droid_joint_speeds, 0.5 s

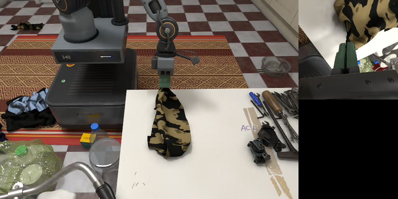R joints -56 36 107 -35 31 0, 371 364 495, 35 -2 -94, 94 -6 35, 2. Torso joints 121. Camera 909 313 983, -69 -1 -73, 0 100 -1

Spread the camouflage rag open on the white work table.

[-0.13, 0.26, 0.05, -0.39, -0.19, 0.56, 1.00, 0.000]
